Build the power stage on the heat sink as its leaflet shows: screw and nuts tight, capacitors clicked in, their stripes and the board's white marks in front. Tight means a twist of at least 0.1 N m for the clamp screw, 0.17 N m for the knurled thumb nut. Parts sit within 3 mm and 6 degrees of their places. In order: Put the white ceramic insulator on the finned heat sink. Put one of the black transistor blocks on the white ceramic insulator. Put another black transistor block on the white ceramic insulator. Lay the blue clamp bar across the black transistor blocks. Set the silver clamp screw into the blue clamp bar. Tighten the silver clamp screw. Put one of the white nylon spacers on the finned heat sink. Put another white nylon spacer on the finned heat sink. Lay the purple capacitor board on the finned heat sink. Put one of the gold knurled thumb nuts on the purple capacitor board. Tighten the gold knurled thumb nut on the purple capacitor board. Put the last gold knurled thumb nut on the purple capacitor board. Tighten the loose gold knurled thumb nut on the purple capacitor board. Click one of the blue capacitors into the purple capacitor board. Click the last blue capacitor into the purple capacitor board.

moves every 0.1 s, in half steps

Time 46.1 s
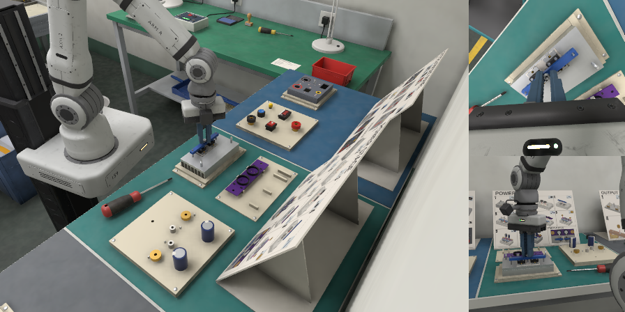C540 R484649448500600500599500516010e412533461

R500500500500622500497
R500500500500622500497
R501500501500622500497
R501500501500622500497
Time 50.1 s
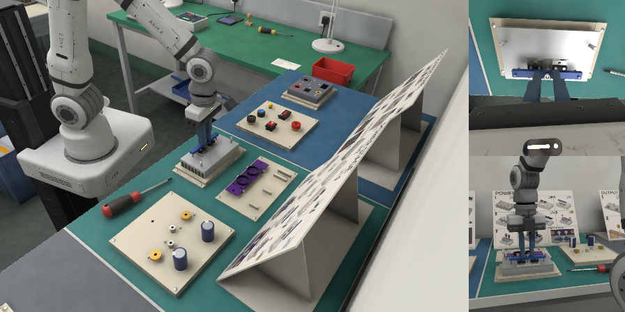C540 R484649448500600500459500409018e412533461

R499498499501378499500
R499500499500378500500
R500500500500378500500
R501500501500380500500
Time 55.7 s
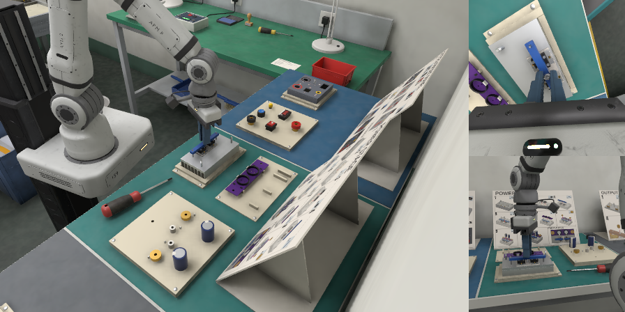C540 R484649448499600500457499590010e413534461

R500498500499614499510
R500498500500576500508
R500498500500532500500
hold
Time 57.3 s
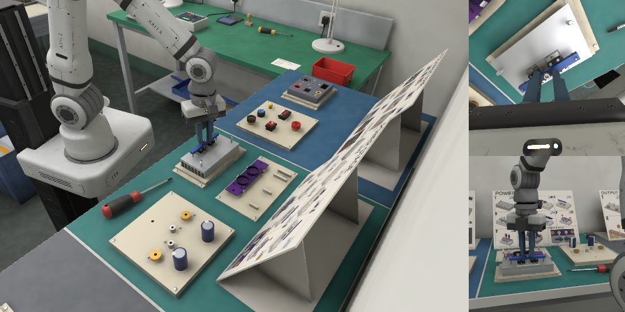C540 R484649448500600500413500450018e412533461

R500498500500380500500
R500500500500380500500
R500500500501378499500
R500500500501378499500
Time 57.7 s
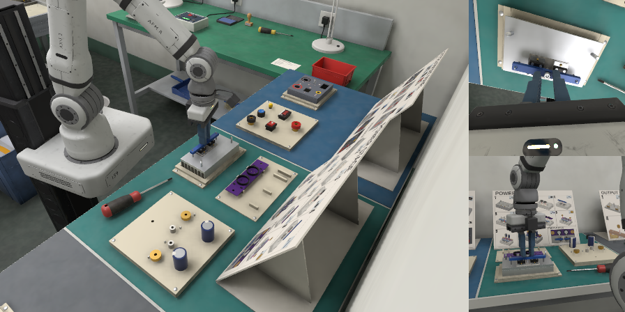C540 R484649448500600500469500405018e412533461

R499500499500378500500
R499500499500378500500
R500498500500378500500
R500500500500378500500
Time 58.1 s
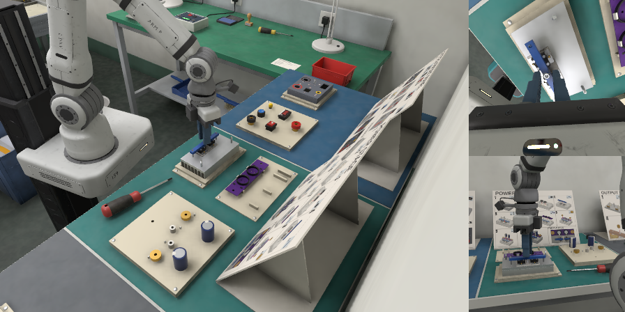C540 R484649448500600500559500419018e412533461

R500500500500378500500
R500500500500378500500
R500500500501378499500
R500500500501378499500
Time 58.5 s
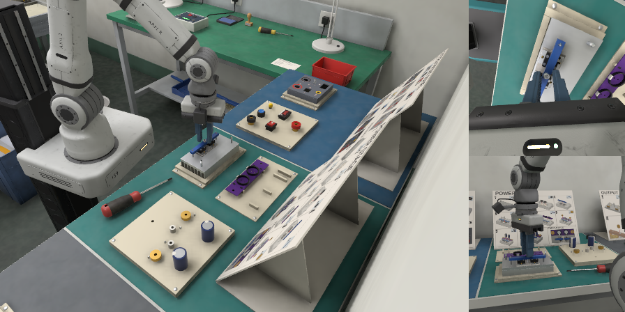C540 R484649448500600500600500491018e412533461

R500498500500378500500
R500498500500378500500
R500500500500378500500
R500502500501380499500
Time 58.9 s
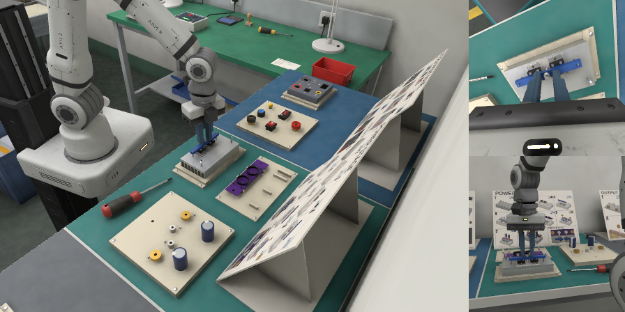C540 R484649448500600500573500568018e412533461

R500502500501386499489
R500502500500426500500
R500500500500468500500
hold
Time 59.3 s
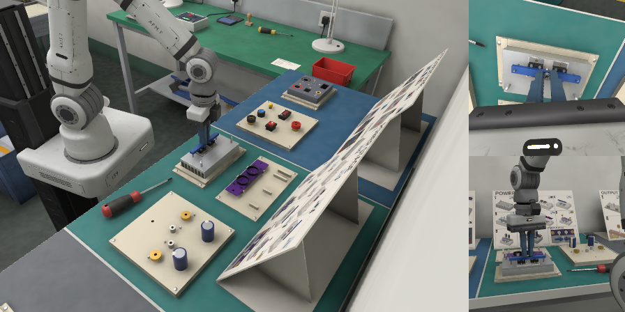C540 R484649448500600500537500593010e412533461

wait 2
R500500500500500500497
R500500500500500500497
R500500500500500500497
R500500500500502500497
R500500500500500500497
R500500500500500500497
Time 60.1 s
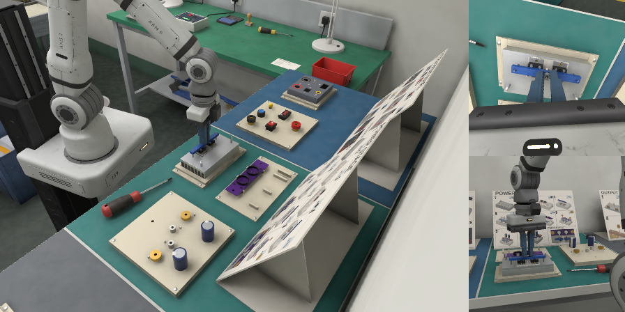C540 R484649448500600500537500593010e412533461

R500500500500500500497
R500500500500500500497
R500500500500500500497
R500500500500500500497
R500500500500500500497
R500500500500500500497
hold
hold
R500500500500500500497
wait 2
R500502500500548500500
R499502501500594500500
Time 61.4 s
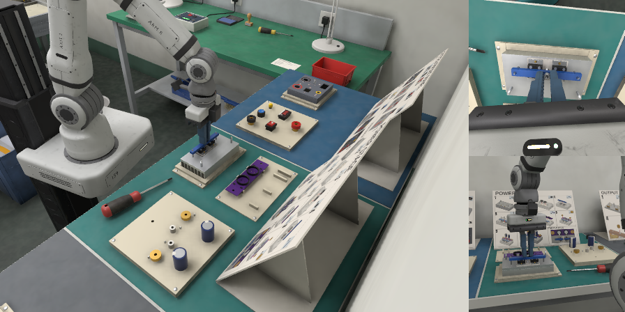C540 R484649448500600500555500584010e412533461

R499502501500620500500
R499502501499622501500
R499502501499622501500
R499502501500622500500
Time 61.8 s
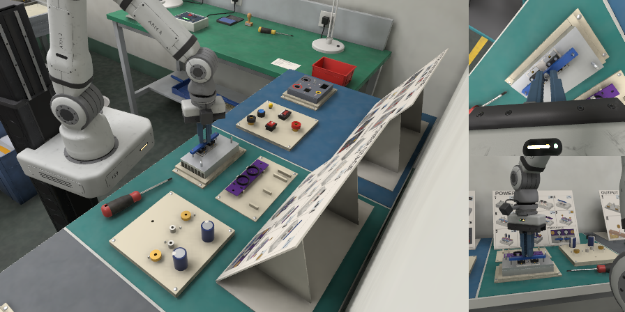C540 R484649448500600500599500515010e412533461

R499502501500622500500
R499502501500622500500
R499502501500622503500
R499502501501622501500
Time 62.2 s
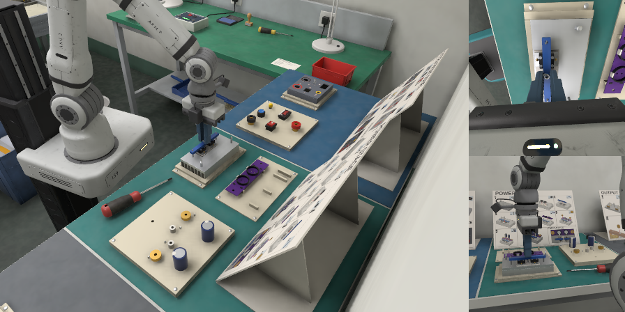C540 R484649448500600500577500436010e412533461

R499502501501622501500
R500502500500622500500
R500502500499622501500
R500502500499622501500
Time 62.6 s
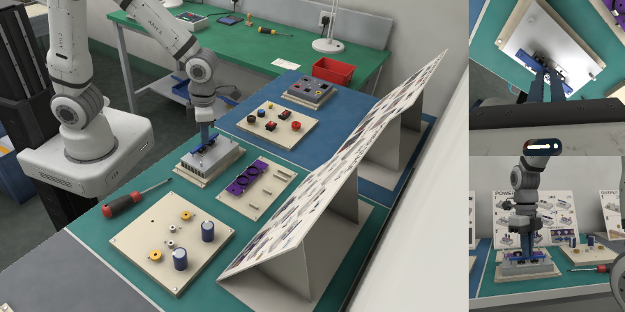C540 R484649448500600499503499400010e412533461

R500502500500622500500
R500502500500620500500
R500502500500620500500
R499502501500622500500
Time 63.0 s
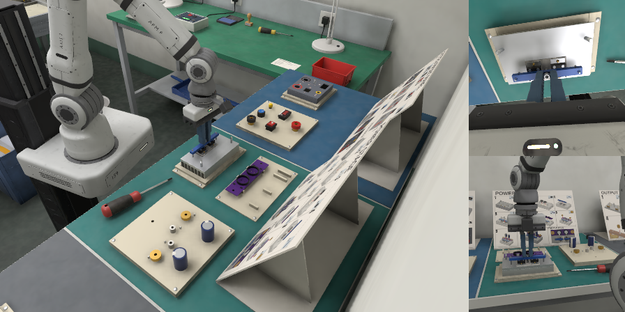C540 R484649448500600500428500430010e412533461

R499502501500622500500
R499502501500622500500
R499502501500622500500
R499502501500622500497
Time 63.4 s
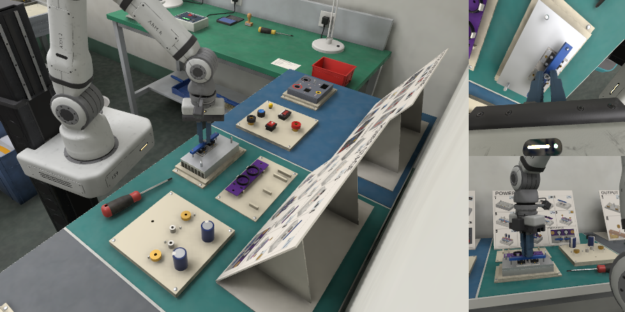C540 R484649448500600500400500508010e412533461

R499502501501622501500
R499502501501622501500
R499502501499622501500
R499502501499622501500
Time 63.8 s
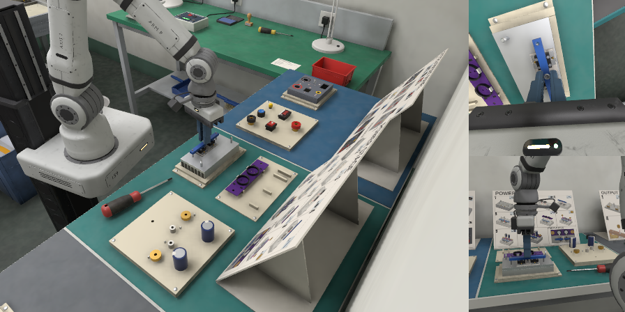C540 R484649448500600500439500580010e412533461

R499502501500622500500
R499502501500614500510
R499502501500574500508
R500502500500532500500
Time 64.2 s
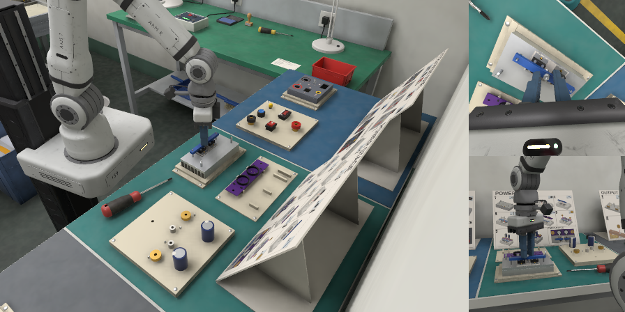C540 R483650448500600500499500600018e412533461

hold
R500500500500492500500
R500498500500452500500
R500496500500410500500
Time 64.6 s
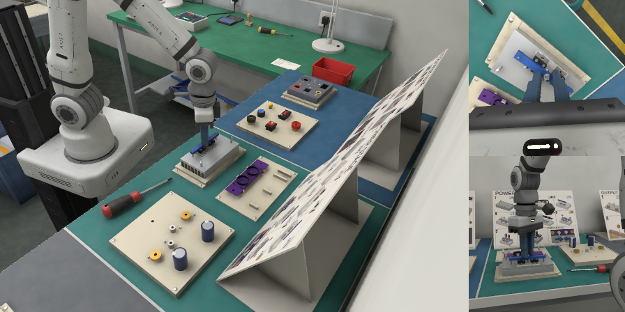C540 R483650448500600500480500598018e412533461

R500496500500384500500
R500498500500378500500
R500500500501378501500
R500500500501378501500
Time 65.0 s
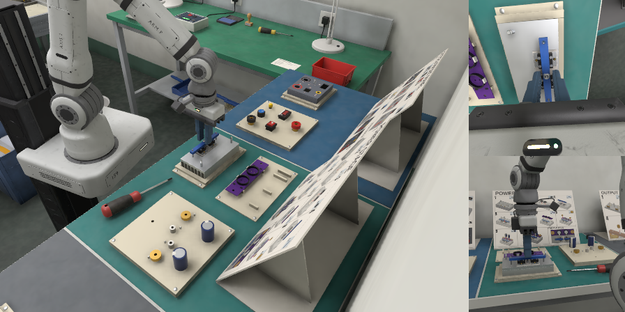C540 R483649448500600500414500551018e412533461

R500500500501378499500
R500500500501378499500
R500500500500378500500
R500500500500378500500
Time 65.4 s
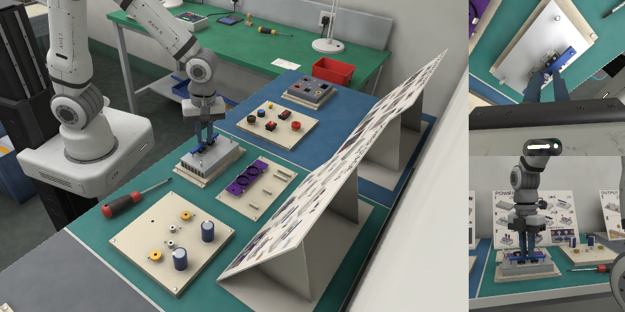C540 R484649448500600500405500470018e412533461

R500500500500378500500
R500498500500378500500
R500500500500378500500
R500500500501378501500
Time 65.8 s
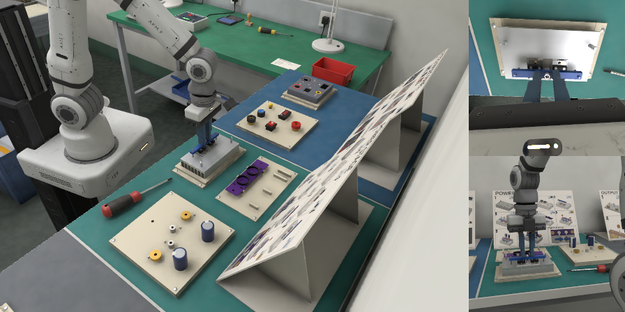C540 R484649448500600500459500409018e412533461

R499500499501380501500
R500500500501380499500
R500500500501378499500
R499498501500378500500
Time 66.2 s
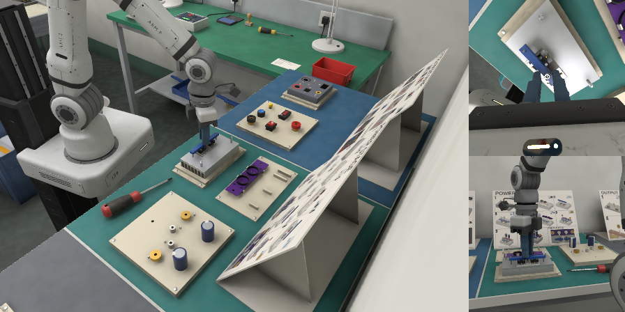C540 R483649448500600500541500409018e412533461

R500500500500378500500
R500500500500378500500
R500500500501378499500
R500500500501378499500
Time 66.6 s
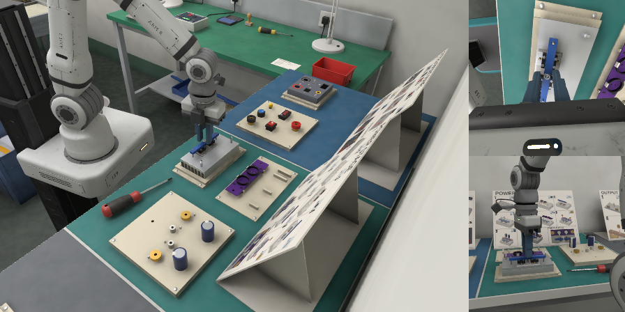C540 R484649448500600500595500470018e412533461

R500500500500378500500
R500500500500378500500
R500500500500378500500
R500500500501378499500
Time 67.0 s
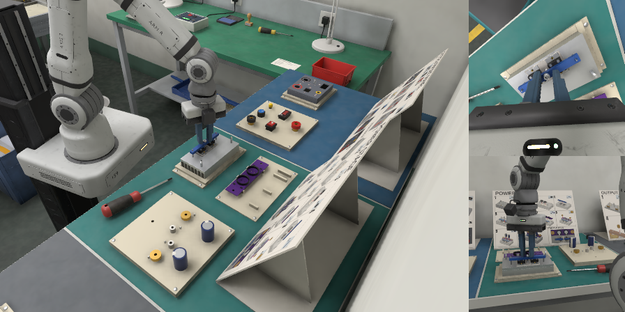C540 R483649448500600500586500551018e412533461

R500500500501378499500
R500500500501386499489
R500500500500426500500
R500500500500470500500
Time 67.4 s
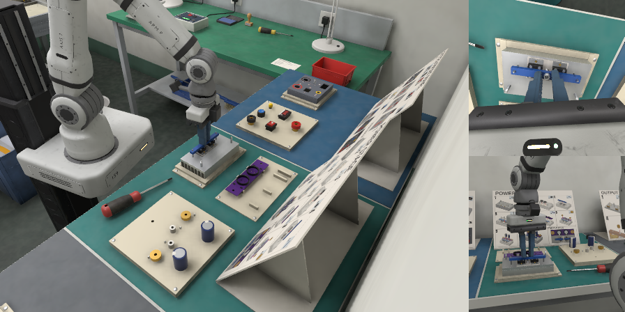C540 R483649448500600500538500592011e412533461

R500500500
R500500500500500500500
hold
R500500500500500500497
R500500500500500500497
R500500500500500500497
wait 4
R500500500500548500500
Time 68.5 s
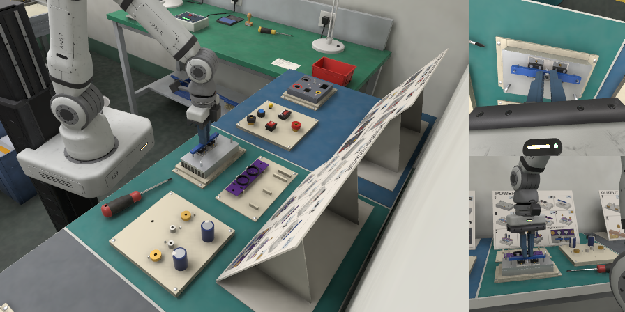C540 R483649448500600500539500592010e412533461

R500500500500594500500
R500500500500620500500
R500500500500620500500
R500500500499622501500
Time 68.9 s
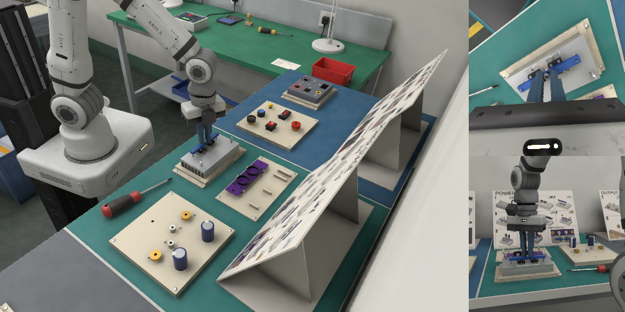C540 R484649448500600501593500536010e412533461

R500500500499622501500
R500500500499622501500
R500500500500622500500
R500500500500622500500
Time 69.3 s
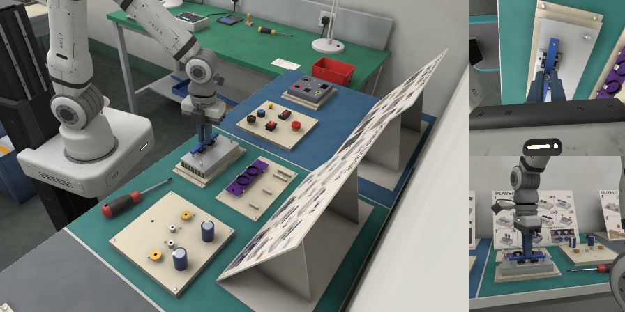C540 R484649448500600500589500454010e412533461

R500500500500622500500
R499500499499622501500
R499500499499622501500
R500500500499620501500
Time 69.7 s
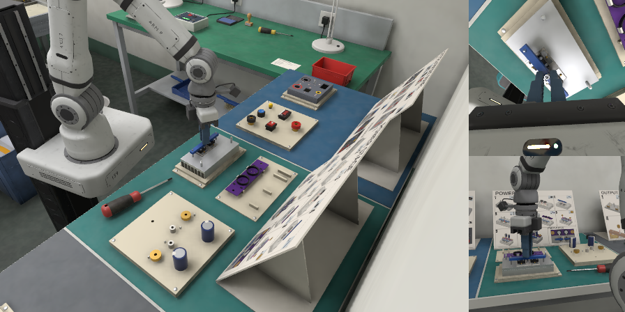C540 R484649448500600500524500403010e412533461

R500500500500620500500
R499500501500622500500
R499500501500622500500
R499500501500622500500
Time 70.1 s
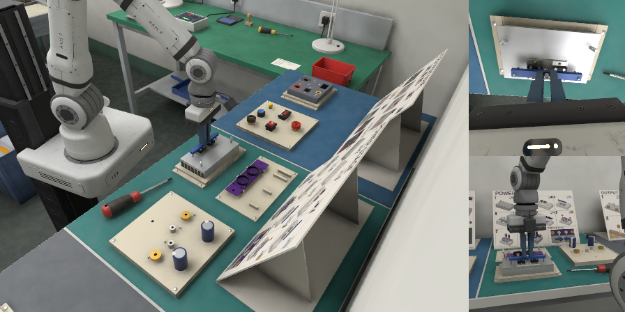C540 R484650448500600500444500417010e412533461

R499500501500622500500
R499500501500622500500
R499500501501622501500
R499500501501622501500
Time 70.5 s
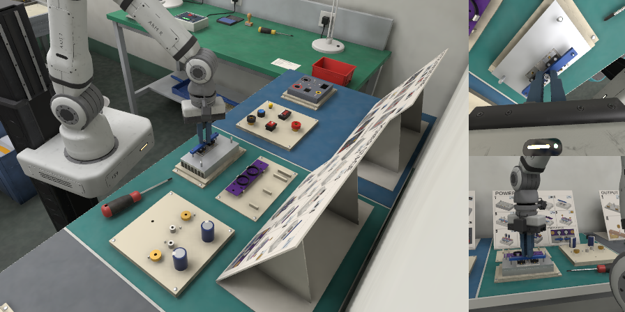C540 R483650448500600500401500487010e412533461

R500500500500622500500
R500500500499622501500
R500500500499622501500
R500500500500622500500
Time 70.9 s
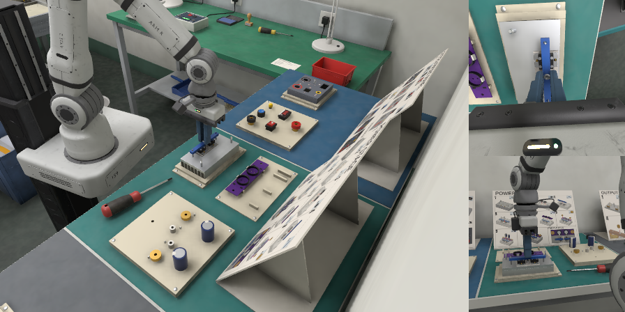C540 R483650448499600500424500565010e412533461

R500500500500622500500
R500500500500622500500
R500500500499614501510
R500500500499574501508
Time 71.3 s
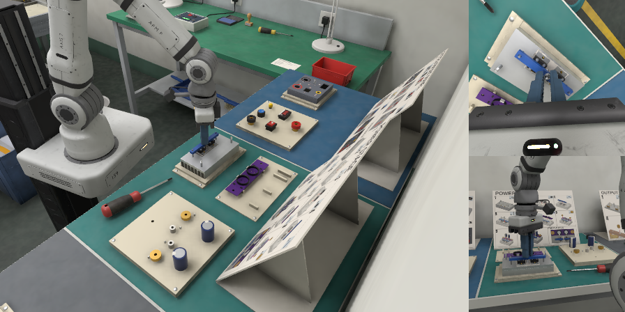C540 R483650448500600500494500600010e412533461

R500500500500532500500
hold
R500500500499492499500
R500498500499452499500
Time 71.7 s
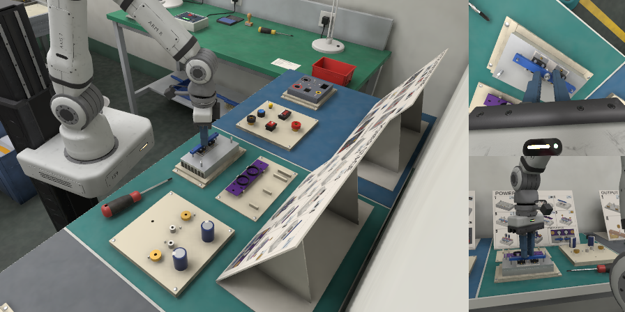C540 R483650448500600500496500600018e412533461

R500496500500408500500
R500496500500384500500
R500498500500380500500
R500500500500378500500
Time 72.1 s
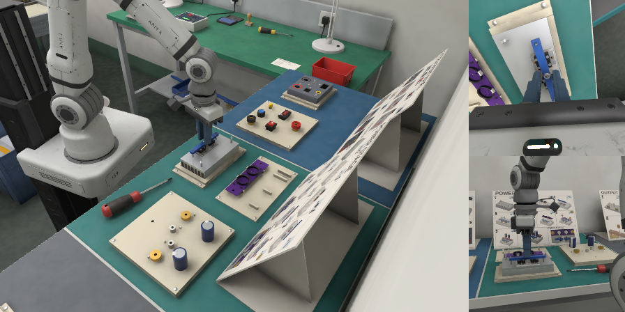C540 R483649448500600500427500568018e412533461

R500500500501378501500
R500500500501378501500
R500500500501378499500
R500500500501378499500
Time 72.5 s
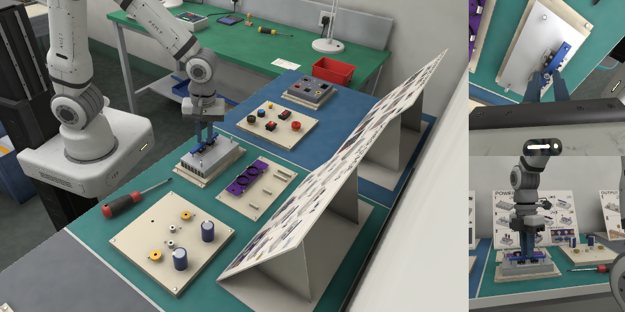C540 R483649448500600500400500490018e412533461

R500500500500378500500
R500500500500378500500
R500500500500378500500
R500498500500378500500
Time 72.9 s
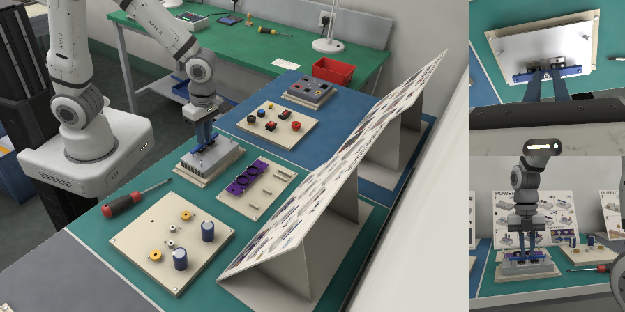C540 R483649448500600500441500419018e412533461

R500500500500378500500
R500500500500378500500
R500500500501380501500
R500500500500380500500
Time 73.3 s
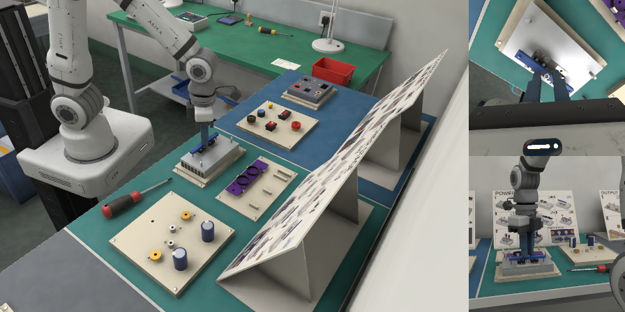C540 R484649448500600500521500402018e412533461

R500500500500378500500
R499498501501378499500
R500498500500378500500
R500500500500378500500
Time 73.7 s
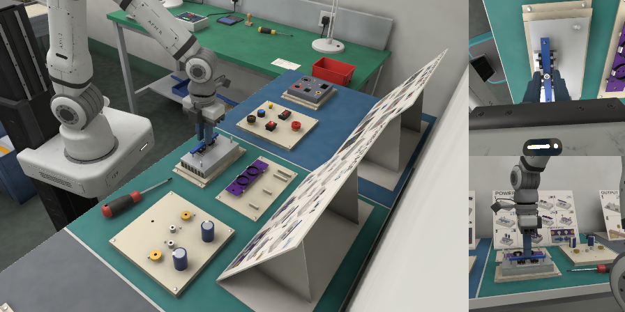C540 R484649448500600500587500450018e412533461

R500500500500378500500
R500500500501378499500
R500500500501378499500
R500500500500378500500
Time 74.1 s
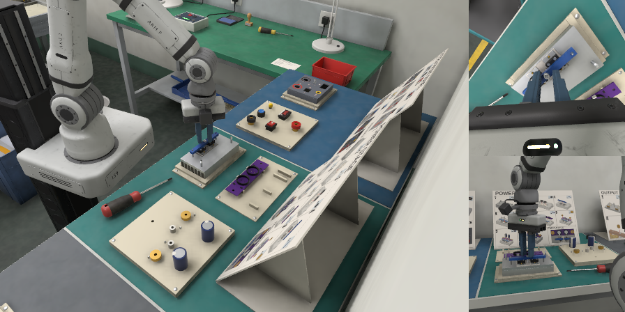C540 R483649448500600500595499532018e412533461

R500500500500378500500
R500500500500378500500
R499502499500386500500
R500504500500426500500
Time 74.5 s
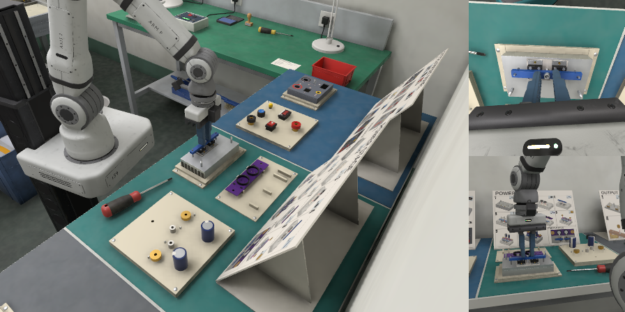C540 R483649448500600500543500590018e412533461

R500506500500470500482
R500504500
R499504501500500500500
hold
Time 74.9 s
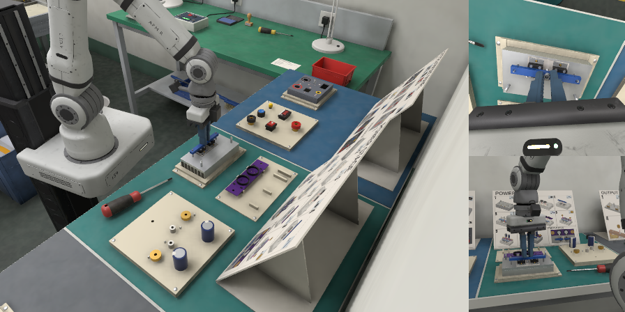C540 R484650448500600500537500593010e412533461

hold
hold
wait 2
R500504500500544500500
R500504500500586500500
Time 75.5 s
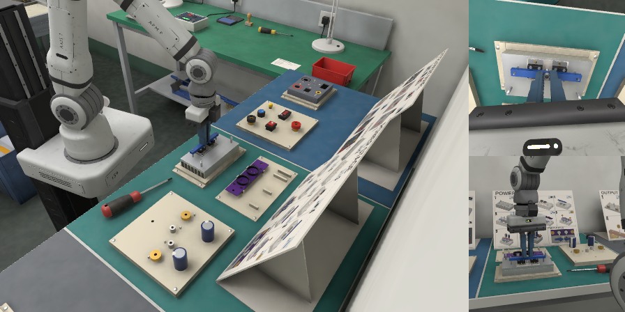C540 R484650448500600500553500585009e412533461

R500504500500610500500
R500504500500612500500
R500504500500612500500
R500504500501614501500
